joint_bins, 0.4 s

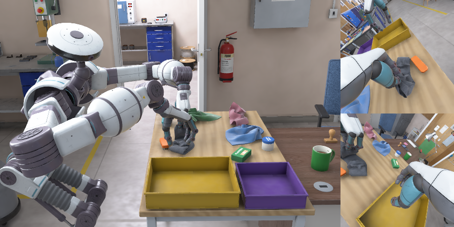R joints 148 78 -99 131 80 -66 37, 616 -284 164, 0 0 -100, 94 33 0, 50, tips 21 23 153, 30 93 154, 6 94 154. L joints 118 45 -75 116 96 -68 -14, 632 30 94, -1 7 -100, -13 99 7, 0, tips 19 -46 153, 32 -61 154, 6 -63 153. Torso joints 279. Base. Camera 621 -1490 757, -3 93 -37, 100 2 -3

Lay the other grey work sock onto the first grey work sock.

128 128 128 128 128 128 128 108 128 128 128 128 128 128 128 128 128 125 119 127 123 132 135 115 0 128 128 128 128 128 128 128 128 128 128 128 128 128
